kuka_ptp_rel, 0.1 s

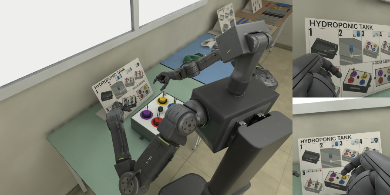R joints 93 27 -96 128 37 -57 131, 419 110 306, -6 70 -71, 100 8 0, 41, tips 12 3 104, 12 76 105, 5 36 62, -8 34 55, -18 33 50. L joints -21 43 23 126 65 -52 48, 442 303 201, 29 -71 -64, -93 -37 0, 41, tips 13 -2 105, 12 -76 106, 5 -36 62, -8 -34 55, -18 -33 50. Torso joints 827. Base. Camera -264 518 947, 66 -32 -68, -44 -90 0

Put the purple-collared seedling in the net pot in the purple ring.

R: PTP_REL {A1 -0.36, A2 0.25, A3 -0.08, A4 0.17, A5 -0.38, A6 0.01, A7 -0.07}
R: GRIP(40.5)
L: PTP_REL {A1 -0.02, A2 0.00, A3 0.03, A4 -0.07, A5 0.08, A6 0.03, A7 -0.08}
L: GRIP(41.3)
